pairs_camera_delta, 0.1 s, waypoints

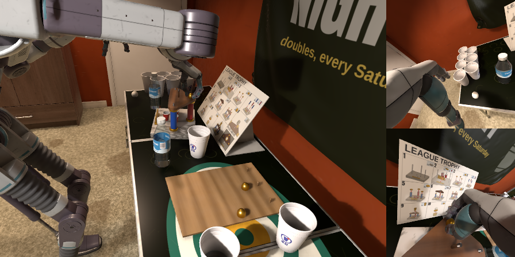R -10 -168 1140, -3 85 52, 90 25 -35, 16, tips 20 40 153, 33 74 154, 10 79 155. L -432 -434 1333, -4 84 54, -69 37 -62, 119, tips 21 14 152, 30 -130 154, 6 -130 154. Base. Camera 624, 5 -85 -52

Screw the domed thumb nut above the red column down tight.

R: position x=-2 y=-1 z=+0 rotation rx=-1.7 ry=+17.9 rz=+10.9 grip=-14 thumb thumb_x=+6 thumb_y=+30 thumb_z=-11 index index_x=-2 index_y=-14 index_z=-5 middle middle_x=-1 middle_y=-18 middle_z=-8 | L: position x=-1 y=+0 z=-1 rotation rx=-0.2 ry=+0.4 rz=+0.0 | base forward=+0 left=+0 turn_left=+0.0
